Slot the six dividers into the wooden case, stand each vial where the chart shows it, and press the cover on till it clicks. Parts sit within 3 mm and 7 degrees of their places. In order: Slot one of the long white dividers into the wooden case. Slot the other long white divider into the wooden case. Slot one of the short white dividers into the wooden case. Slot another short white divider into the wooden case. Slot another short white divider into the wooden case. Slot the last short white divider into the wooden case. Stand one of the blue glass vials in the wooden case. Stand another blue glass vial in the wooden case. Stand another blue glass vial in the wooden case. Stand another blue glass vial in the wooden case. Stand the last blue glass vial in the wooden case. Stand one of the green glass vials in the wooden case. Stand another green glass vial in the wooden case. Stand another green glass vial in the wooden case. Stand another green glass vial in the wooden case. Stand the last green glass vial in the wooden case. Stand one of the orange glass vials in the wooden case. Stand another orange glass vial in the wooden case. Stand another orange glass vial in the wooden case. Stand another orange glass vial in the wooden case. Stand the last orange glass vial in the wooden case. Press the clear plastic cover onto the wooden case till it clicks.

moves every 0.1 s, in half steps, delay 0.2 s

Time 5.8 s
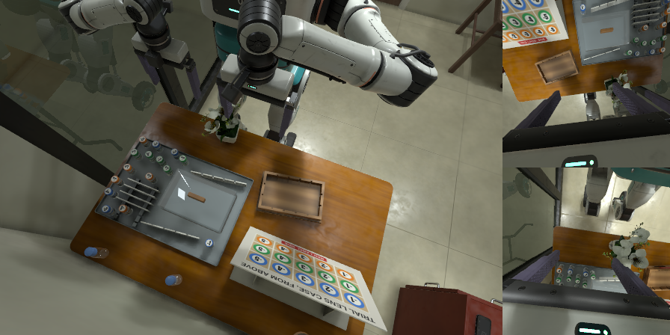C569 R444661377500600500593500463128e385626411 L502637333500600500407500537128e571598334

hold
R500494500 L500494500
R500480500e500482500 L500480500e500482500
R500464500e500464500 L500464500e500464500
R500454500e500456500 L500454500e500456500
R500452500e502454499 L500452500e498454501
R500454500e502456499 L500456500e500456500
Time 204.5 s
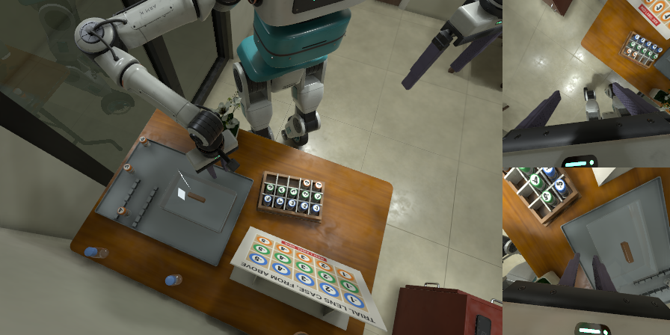C569 R472692322500600500418500443032e416610367 L605622356500600500407500462128e653583405

R397500511
R396500510
R396500510e492460546
R397500511
R398500510
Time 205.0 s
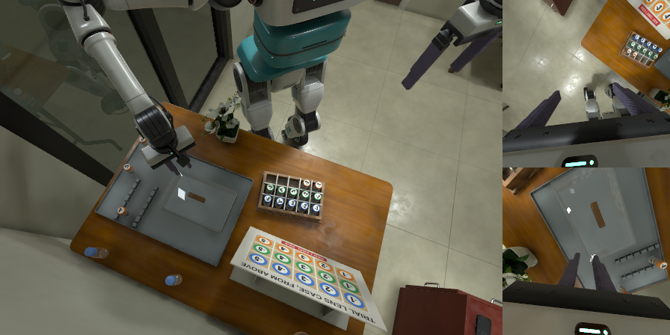C569 R440692326500600500418501443032e409591385 L605622356500600500407500462128e653583405

R396500510
R396500510500500500500
R398502510
R403506510
R414512508
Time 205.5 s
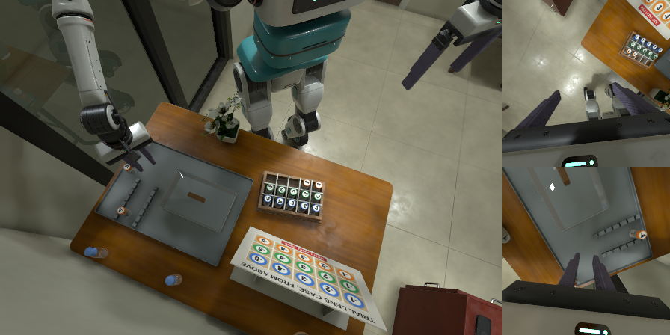C569 R411692328501600500417501444032e409585392 L605622356500600500407500462128e653583405

R442522505
R473528500
R492520499
hold
hold
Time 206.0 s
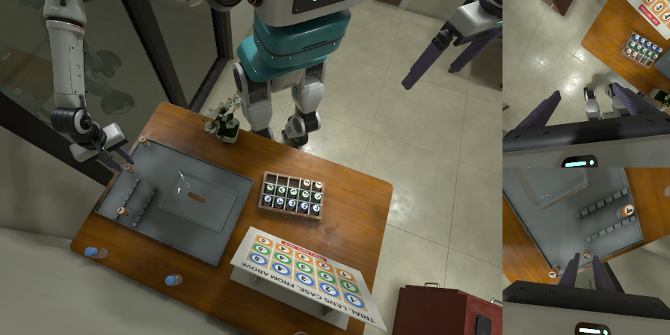C569 R398697329501600500418501443032e409588390 L605622356500600500407500462128e653583405

hold
R499514498
R497528500
R498530501
R500524500
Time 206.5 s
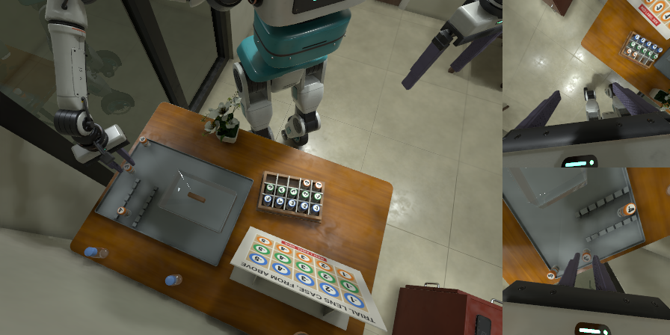C569 R398700329501600500418501443032e409589389 L605622356500600500407500462128e653583405

R502514499498500501500
R500504500
hold
hold
R500500500500500500478
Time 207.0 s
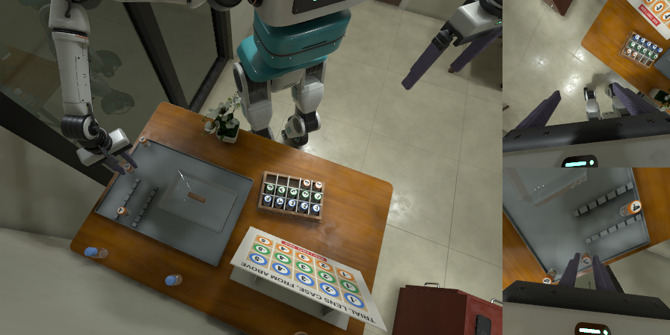C569 R398704329500600500418500443032e409590388 L605622356500600500407500462128e653583405

hold
hold
hold
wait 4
R500476500
R507452500
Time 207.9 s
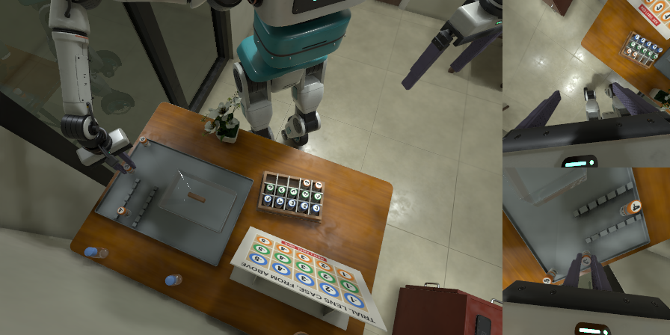C569 R398704329500600500418500443022e409590388 L605622356500600500407500462128e653583405

R526432498e499476528
R546424496e500476530
R572438494e503476518
R592460494e502488503
R603482491e501502492
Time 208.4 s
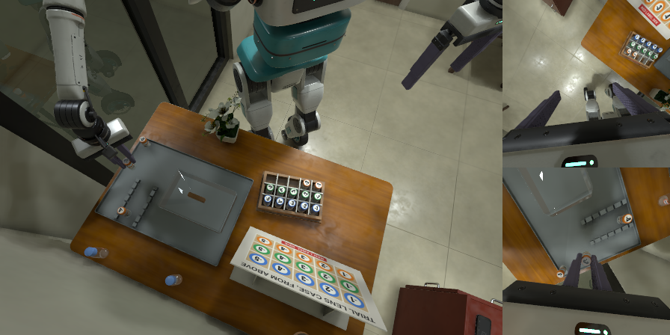C569 R405688329500600499417499443022e409585394 L605622356500600500407500462128e653583405

R606494489
R607500491
R607500491
R609500489
R609500489
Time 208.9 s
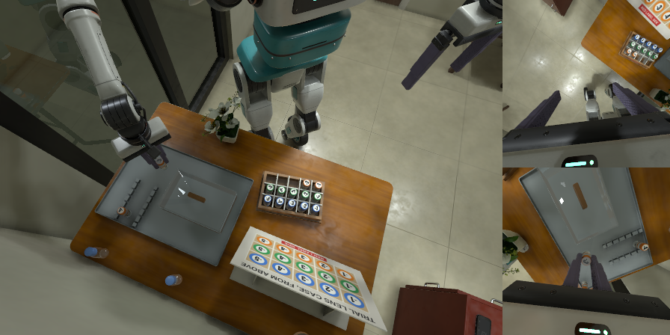C569 R434684326500600500418499443022e409585391 L605622356500600500407500462128e653583405

R607502491
R607502491
R607500491
R607500491
R607500491500500497500
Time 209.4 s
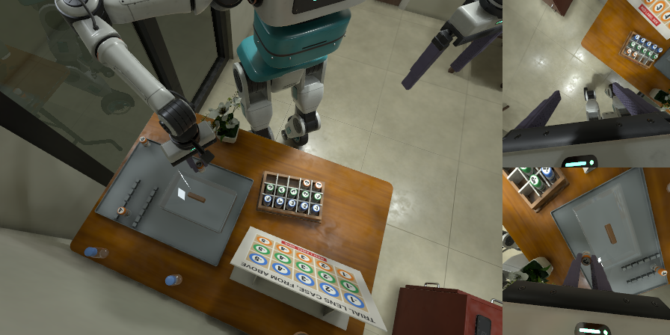C569 R467684323500600500418500443022e413603374 L605622356500600500407500462128e653583405

R606500489e555574430
R606500489e565562427
R607500491e575558430
R606500492
R606500492
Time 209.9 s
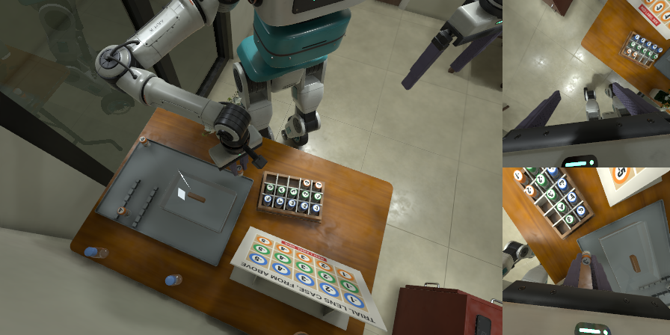C569 R497684321501600500417501444022e429623354 L605622356500600500407500462128e653583405

R607500491
R607500491
R603502491
R593506491e581498465
R564516493e552490476
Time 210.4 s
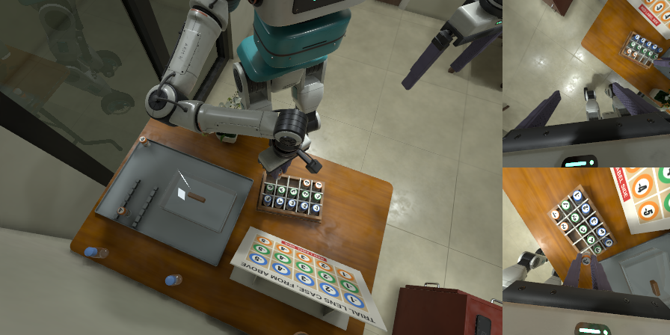C569 R526684318501600500417501444022e455633340 L605622356500600500407500462128e653583405

R533522498
R513516501
hold
hold
hold
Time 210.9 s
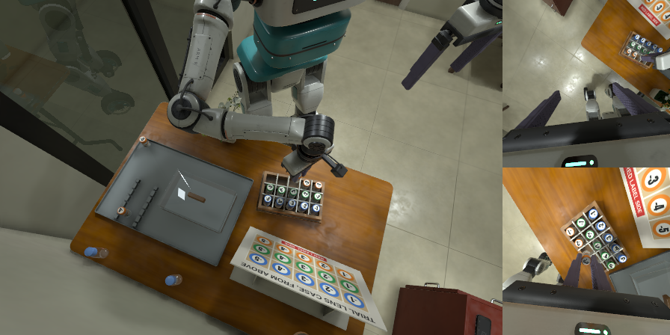C569 R536688318501600500418501443022e463632337 L605622356500600500407500462128e653583405

R499520498
R499540498500500503500
R498552501
R500554500
R500544500
R500528500
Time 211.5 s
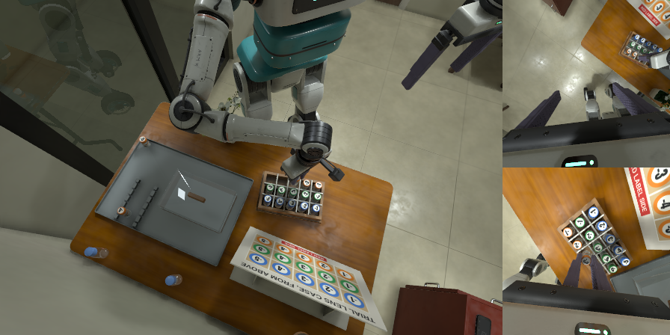C569 R535697317500600500417500444022e463636338 L605622356500600500407500462128e653583405

R500514500
hold
hold
R500504500500500500514
R500504500500500500510
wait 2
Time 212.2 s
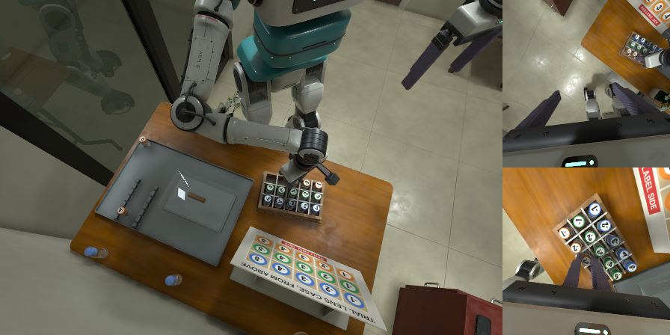C569 R535702317500600500418500443022e463637339 L605622356500600500407500462128e653583405

hold
hold
hold
hold
R500480500
R497458500
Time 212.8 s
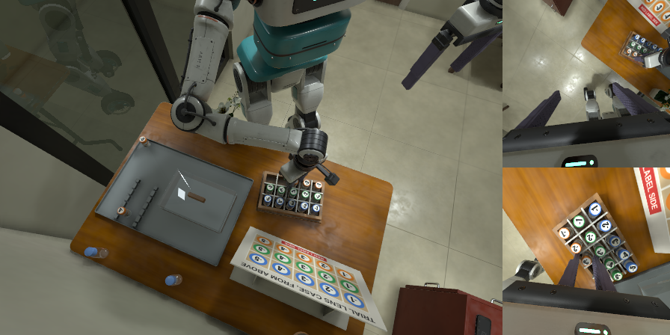C569 R535702317500600500418500443032e463637339 L605622356500600500407500462128e653583405

R482440496
R460438492
R432456488
R409482485
R401496483
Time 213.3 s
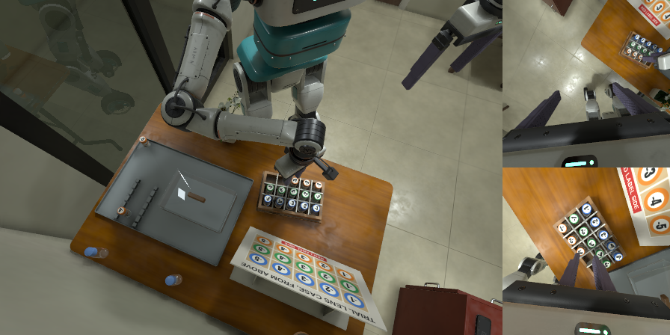C569 R529690316500600499418500443032e459633338 L605622356500600500407500462128e653583405

R401500483
R401498483
R400500482
R400500482
R400502482
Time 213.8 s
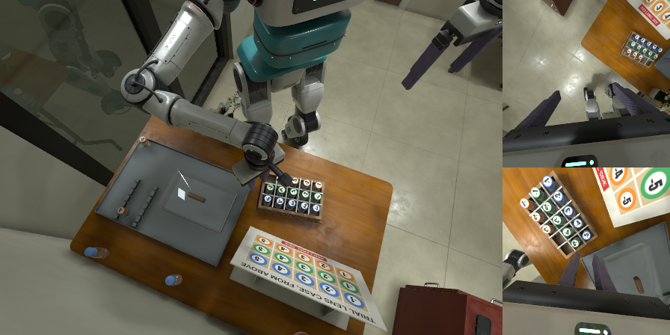C569 R499688311500600500418500443032e434624349 L605622356500600500407500462128e653583405

R401500483
R401500483
R400500482
R401500481
R401500483
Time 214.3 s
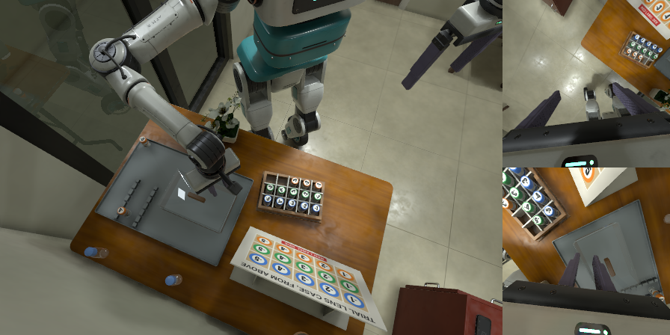C569 R471688306500600500418500443032e420615361 L605622356500600500407500462128e653584405

R401500483500500500500
R400500482
R400500482
R401500483
R403500482
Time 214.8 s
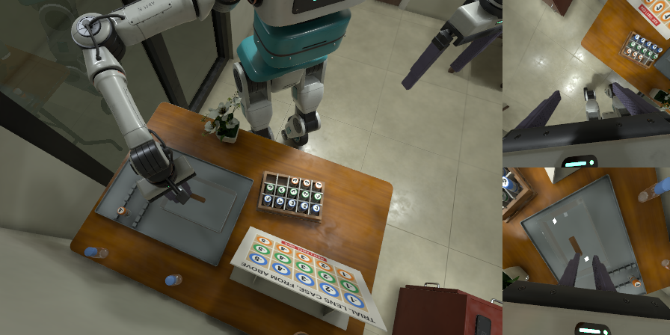C569 R443688301501600500418501443032e415608369 L605622356500600500407500462128e653583405

R400500482
R400500482
R401500483
R404506484
R414520484
